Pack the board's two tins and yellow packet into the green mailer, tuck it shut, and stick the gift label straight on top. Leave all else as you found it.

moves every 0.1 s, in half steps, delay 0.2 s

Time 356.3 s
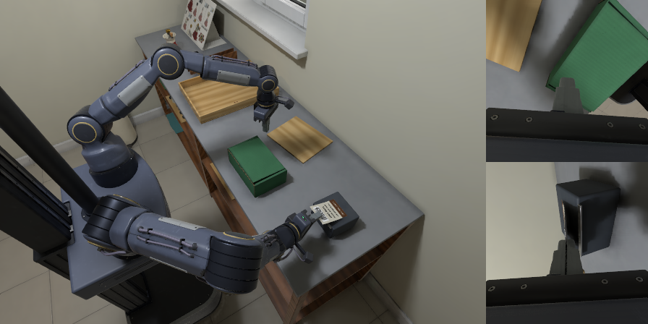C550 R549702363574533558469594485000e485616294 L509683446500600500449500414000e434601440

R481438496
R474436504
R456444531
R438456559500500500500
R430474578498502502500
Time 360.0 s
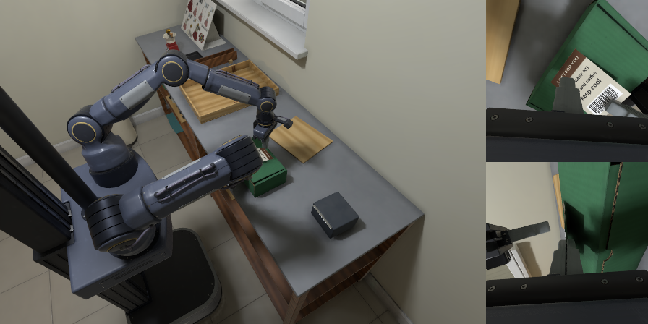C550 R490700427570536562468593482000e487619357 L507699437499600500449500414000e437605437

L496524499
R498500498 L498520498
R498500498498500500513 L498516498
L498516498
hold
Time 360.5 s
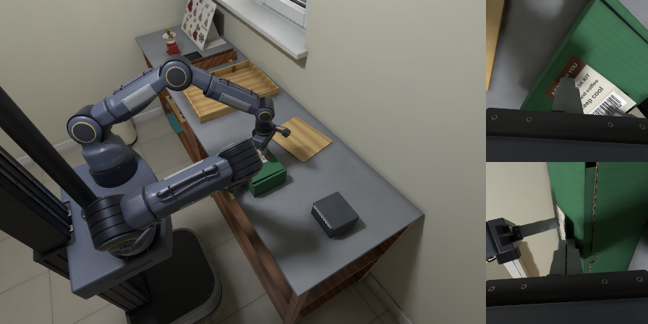C550 R489703426570536562468593482000e488623358 L506707436500600500449500414000e439608437

hold
R493506497
R486506493
R476504487
R464498479
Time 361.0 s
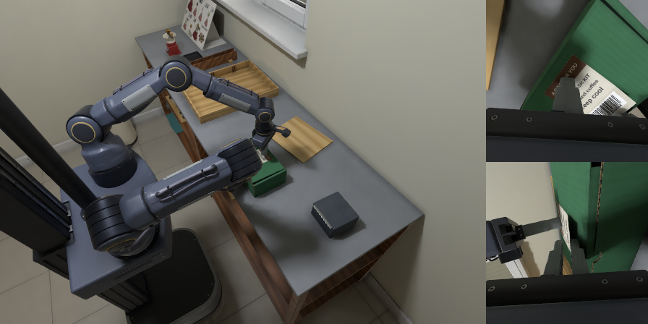C550 R489703426570535562469593482011e487622358 L506707436499600500449500414000e439609436

R458490477
R463470474 L500504500
R477448472 L493494495
R497436462 L467492481
R514434452 L441496466
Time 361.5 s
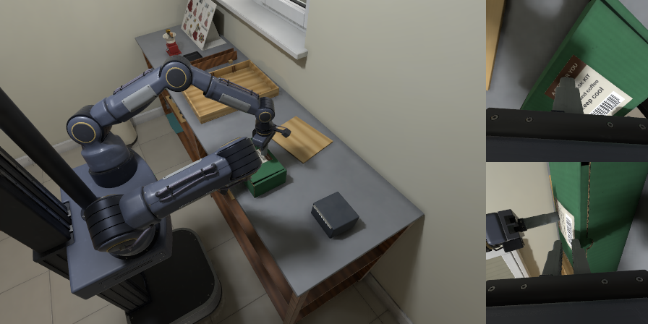C550 R483700422570536562468593482013e487621358 L506707436499600500449500414000e439609436

R524434445 L453508472
R525440449 L481520490
R524452460
R516466472
R509482486 L494508499
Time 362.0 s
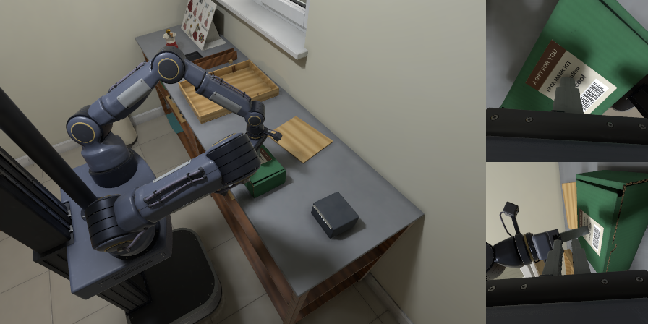C550 R486683410570537562468593481013e485602342 L499707431501600500449501414000e436601436

L489498496
L463496482
L441500468
L451512474
L479522490
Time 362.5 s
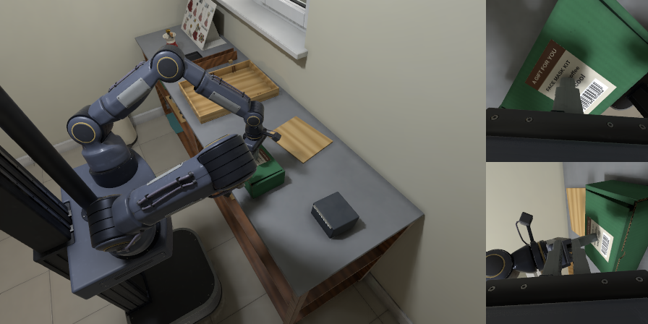C550 R489679406569537562467593481013e483596335 L496706430500600500449500414000e434599435

R500500500 L493524497
L494520499
L494506499
L494488499
L491462504
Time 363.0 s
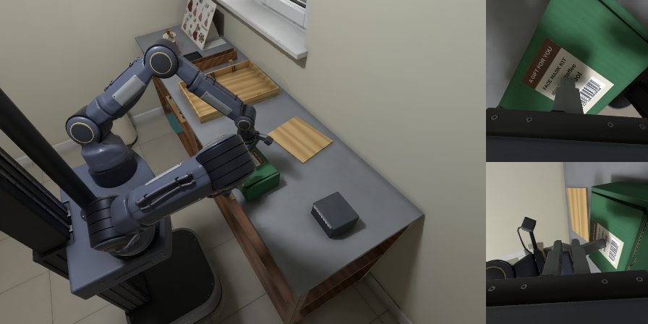C550 R489679406570537562468593481013e483596335 L490706427500600500449501414000e433595434

R496496499500500500540 L492436512500500498540
R496498499500500500540 L485426524500500498540
R498500500500500500540 L479424536500500500540
R498500500500500500540 L475422545500500500540
R498498500500500500540 L473430545500500500540
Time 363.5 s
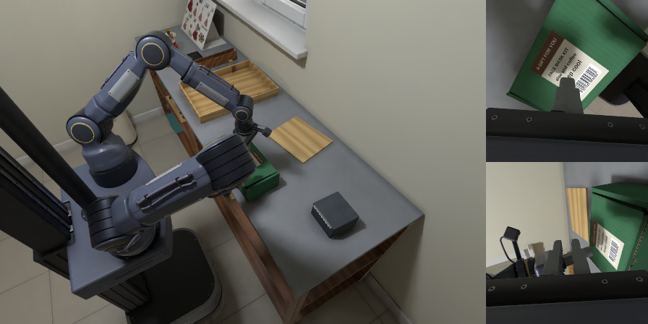C550 R489678406569537562467593481013e483596335 L488696429500600500449500414000e427588436

R498498500500500500540 L476442538500500500540
R498500500500500500528 L483460526500500502540
L491478512500500502528
hold
hold
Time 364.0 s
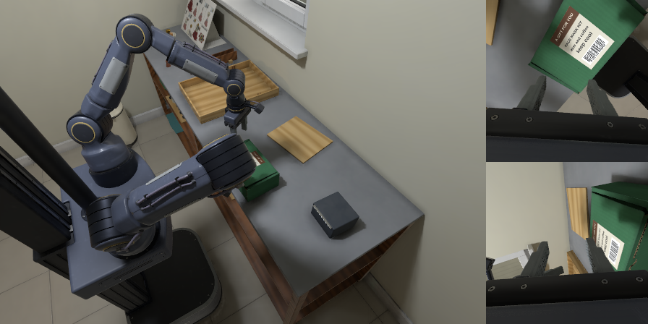C550 R489678406569537562467593481053e483596335 L483679439500600500449500414066e416579441

R498498498
L498498500
hold
hold
hold
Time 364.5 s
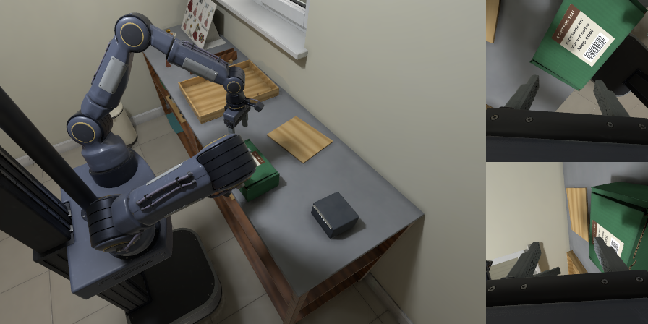C550 R489679406569537562467593481080e483596335 L483679440500600500449500414080e416579441

R500502500496494499500 L493504497498494498500
R500506502490486500500 L487510497496486499496
R500512502484478502500 L479516499496476499500
R498516500480474503475 L475520498494468499475
R498516498478470501500 L474520496492464500500
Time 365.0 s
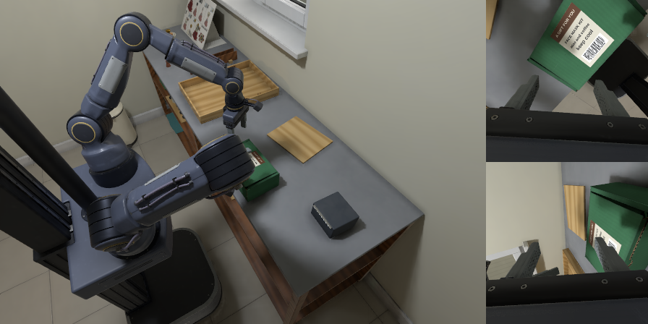C550 R489680406565540564469592475080e482595333 L481680439500600498455498411080e415578442

R500516498476468501500 L477520497492462500500
R500516500476470503500 L477520497494462499500
R498516498476470503500 L477522497494464499500
R498516498476470501500 L479522497491464498500
R500516498476470501500 L479522499492464500500
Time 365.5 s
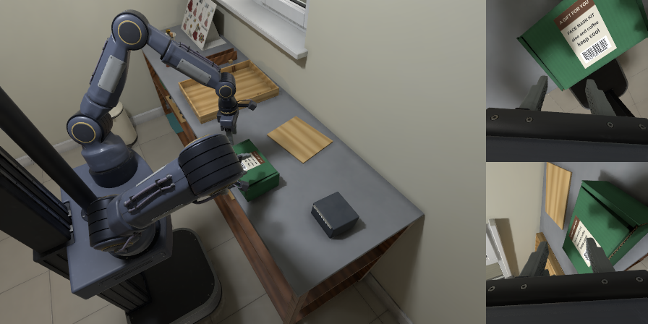C550 R489684406546555569477583449055e477587326 L475686439502600492487493401055e413577443

R498516498476468503500 L481522498492464500500
R497514497476470503500 L483524496492464500500
R497516497474470502500 L483526496492464500500
R496514499476470501500 L483526498492464500500
R497514497476470501500 L485528497492464500500
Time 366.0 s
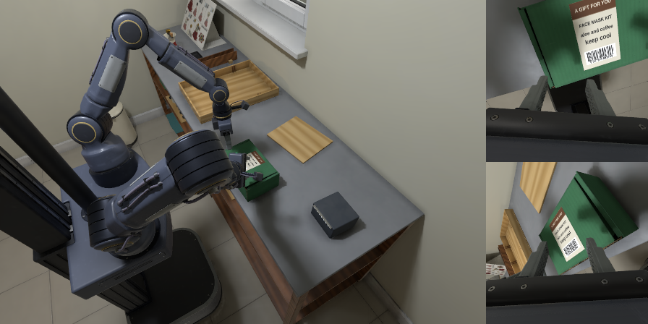C550 R490689405526571565493569428055e473582324 L471692438506599486520485403055e413577444

R497514495476470501500 L487530497492466500500
R497516495476470501500 L491526496494472501500
R497516497474470502500 L496518499496480501500
R497514495474472504500 L498508498
R497514495474470502500 L496502501500496500500
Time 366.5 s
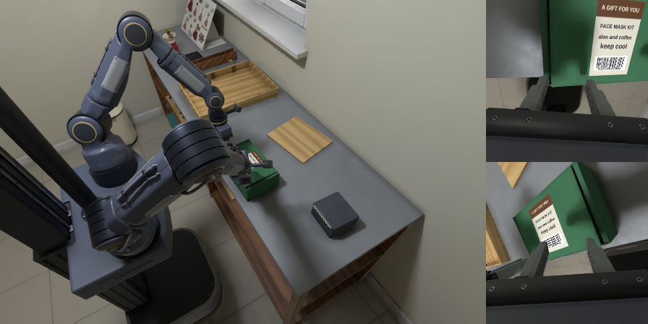C550 R489693404508585552515551415055e472580328 L468700437510598482548480414055e414579446

R499516494476470501500
R497516495476472501500 L498498498
R496516493476472501500
R496514493478472501500
R499512494482476502500
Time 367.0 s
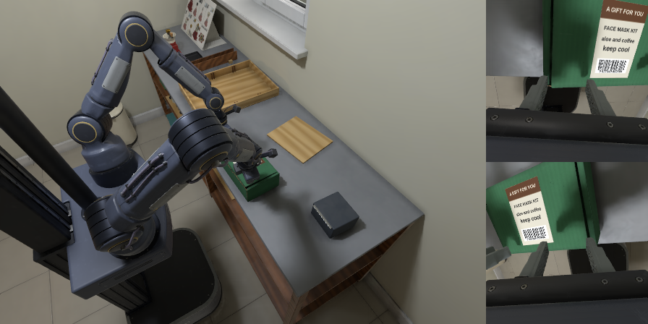C550 R489698403495595532537531413055e472582336 L468701437511598482550479416055e415580445

R499510496486484501500
R498504498492492502500
R498500498
hold
hold
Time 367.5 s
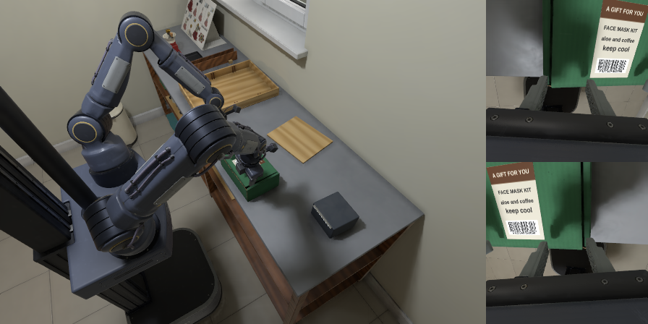C550 R489700402489598518550521416055e474585343 L468701437511598482550479416055e415580445

R498508500 L500508500
R498516502 L500518500
R498522502 L500524500
R498522500 L500520500500500498500
R498516498 L500516498
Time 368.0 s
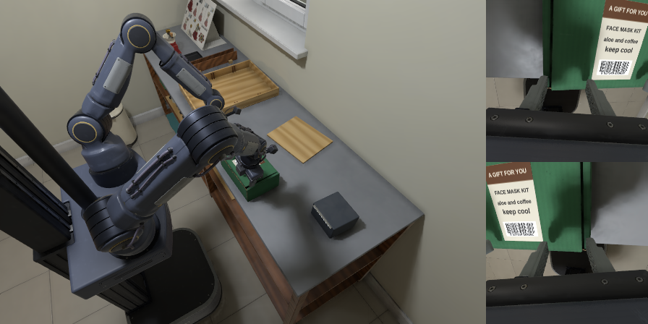C550 R489703402489598518550521416055e474586344 L468703437510598482550479416055e416581446

R498510500 L499510496
R497504503 L501504494
R493500506 L503500493
R494498508 L502500491
R494500508 L504500491
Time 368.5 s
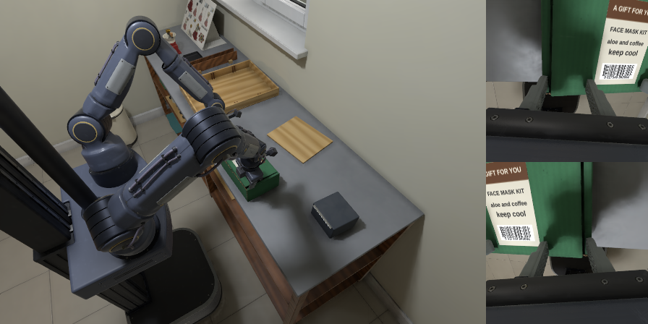C550 R489706403489598518550521416055e476588345 L468706437511598482550479416055e418583446

hold
hold
R497496503 L501498496
R497492503 L501494496
R495490503 L501490496
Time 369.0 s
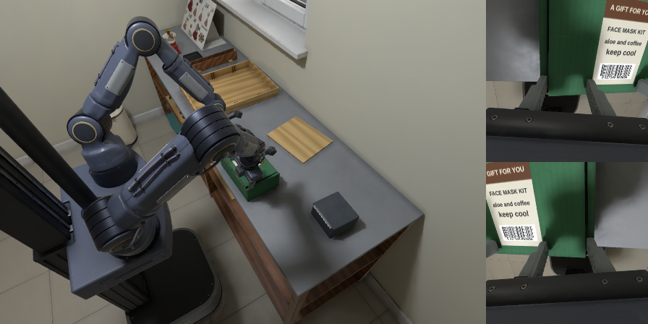C550 R488706404490598517550520416056e475588347 L469706436511598483550480416056e419583445

R495488503 L499490496
hold
hold
hold
R503494495510500498509 L497494505498500492509
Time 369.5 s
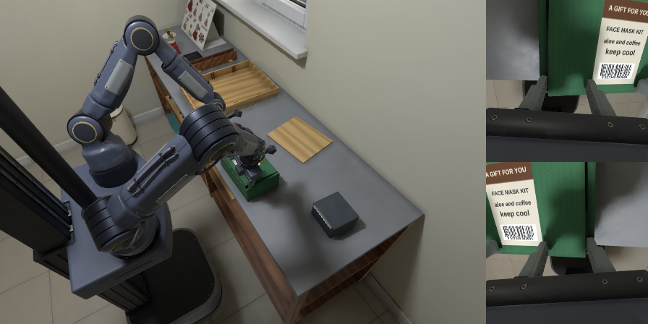C550 R488704404489598518550521416056e475587346 L469705436511598482550479416056e418582445

R508490488518498496500 L494490512496500482500
R509490484525498492500 L491490514492502473500
R508494488533498490500 L491494512492504467500
R506498490537496490500 L491498512492504463500
R504500491537496490500 L494500508492504463500
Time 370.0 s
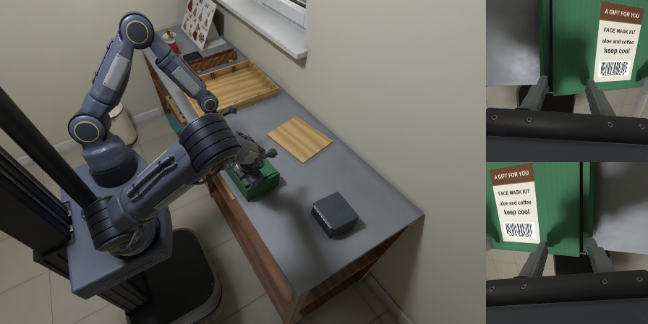C550 R490703401493595531552530420064e476587339 L468703438524595479546470416060e413582452

R502502491537494490500 L493502506492506463500
R501504494537492490500 L495504503492508463500
R499506494537490490500 L497504503492508463500
R499506496537490490500 L497506503492510463500
R500506498535490490500 L496508501493512463500
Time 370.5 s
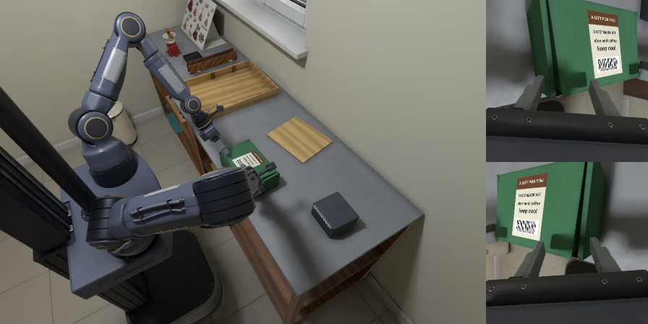C550 R491704400499580560560549436065e483596316 L467704440552580470527451417065e396592477

R498508498534488488500 L496508499494512464500
R498506500528490489500 L500506500496508472500
R500506500521492493500 L502506500497506478500
R497502505509496496500 L503502495
R495502505 L502500491499502496500
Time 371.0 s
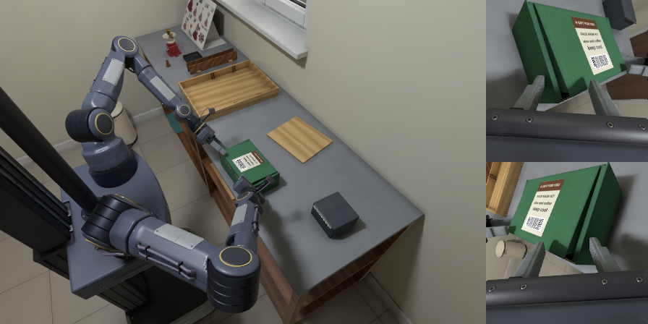C550 R491706399499560580570558458065e485625289 L467706440570560461504442418065e375621497

R494498508 L502498491
R495500505 L501500494
R495498503
hold
R499492504497500507500 L503494497495500505500
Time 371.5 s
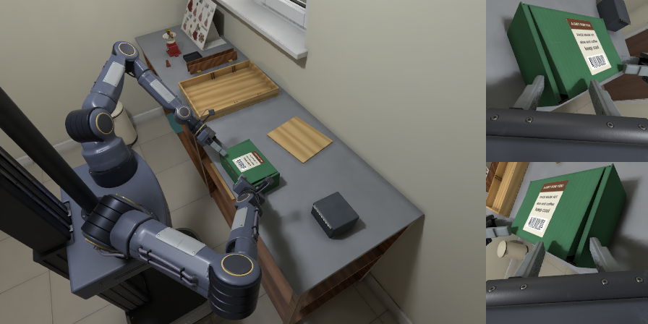C550 R491706401499558581571557460066e485629287 L467706440571558460501442418066e373626498

R506482509495498513500 L511484502491500512500
R513474513490498521500 L518474506488502519500
R518468516485500526500 L523468509485502526500
R523466519484500528500e511468540 L527466512482500529500
R525466521484498528500e511478540 L529468512482500527500
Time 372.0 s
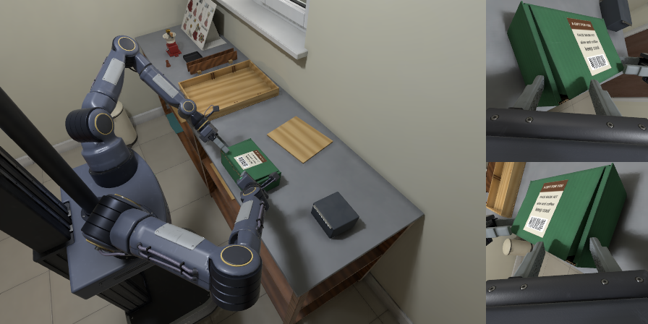C550 R493703402492562578565562456066e486625290 L470703441565562456508438422066e376620496

R525468521484498528500e512484544 L530470514482502527500
R526470523484500528500 L532470515482502527500
R528474522484500530500 L534472515482500529500
R530474524484500530500 L534476515482500529500
R532478523484500530500 L537478516482500529500
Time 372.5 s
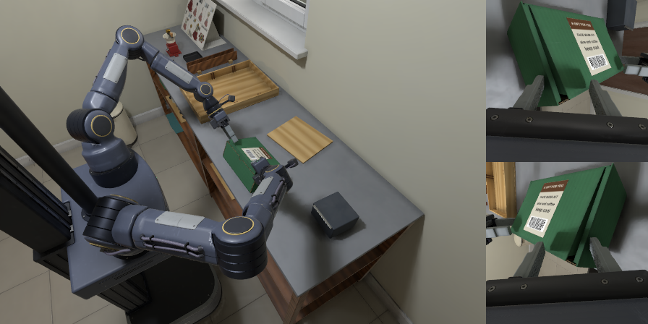C550 R501695407476570567548569446066e489618301 L478696446548569446524431432066e386609490

R531482526484500528500 L537480516482500527500
R532484525484500528500 L539482518482500527500
R533486527484500528500 L539486518482500527500
R532488525484500528500 L539490516482500527500
R531492526486500528500 L537492516483500526500
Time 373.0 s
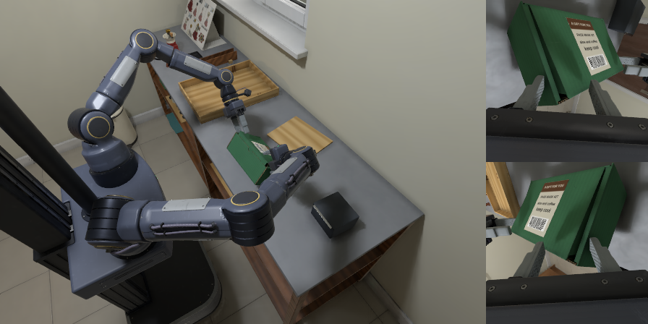C550 R511691412458571556530570435065e493620317 L487691452529570435543430443066e400610485

R526494523489500523500 L532494513486500522500
R516496517492500518500 L522496507489500515500
R504496509 L510498500494500508500
R497498505
R495498503500500502500
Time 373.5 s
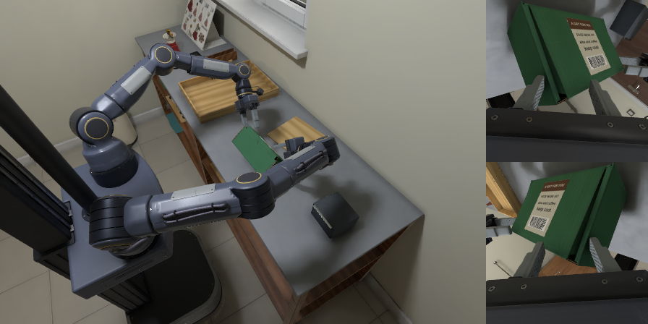C550 R518690417444567548516566427065e494630337 L495690456516567427556433451066e414621480

hold
L501498496
R495498503502500500500
R487498499505500495500 L494498491501498494500
R478498493509500488500 L484498485505498487500
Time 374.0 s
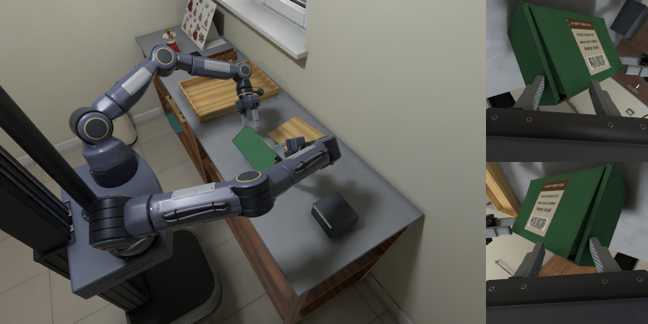C550 R518690417443567548516566427065e494631339 L495690456515567427556434451066e415622479

R468498487514500480500 L472498478510500479500
R461500482517500476500 L465500473515500474500
R457504481517500474500 L463504472516500472500
R459506481517500474500e491478426 L465506473516500472500
R463510484518500473500e488484431 L468508477516500472500
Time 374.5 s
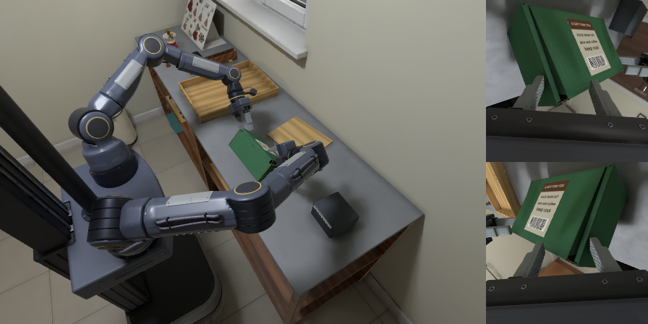C550 R512690414454570554527569433066e494623325 L489691452526570433546430445066e406614483

R466512485518500473500e488490439 L470512478516500472500
R468516487518500473500 L475516479516500472500
R473518490518500473500 L477516481514500472500
R475520489518500473500 L479520482514500470500
R477522491518500473500 L480522484516500470500
